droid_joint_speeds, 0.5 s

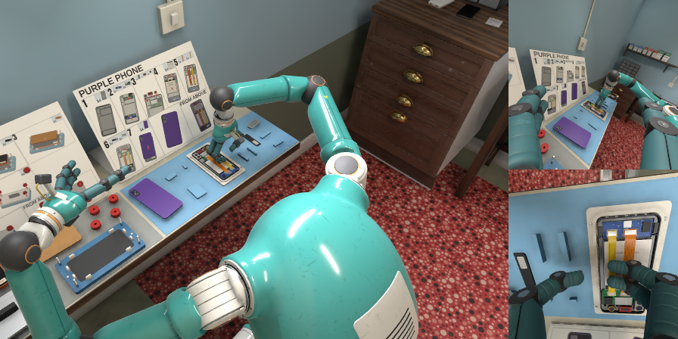R joints 121 67 -67 110 99 -102 -17, 495 -163 23, 1 -9 -100, 1 100 -9, 29, tips 0 -20 129, 12 26 134, -12 25 133. L joints 58 63 44 115 119 -79 96, 448 269 289, 42 -91 -7, -85 -42 31, 126, tips 0 75 145, 12 -74 147, -12 -74 147. Torso joints 265. Base. Camera -226 504 967, 47 -52 -72, -71 -70 4

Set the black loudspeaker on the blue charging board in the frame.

[-0.23, 0.50, 0.13, -0.01, 0.03, 0.11, -0.52, 0.82, 0.000, 0.000, 0.000, 0.000, -0.016, -0.006, 0.000, -0.010, -0.005, 0.00, 0.00, 0.00, -0.01, 0.00, 0.00, -0.01, 0.00, 0.000, 0.000, 0.000, 0.000, 0.000, 0.000, 0.000, 0.000, 0.000, 0.000, 0.000, 0.000, 0.000]
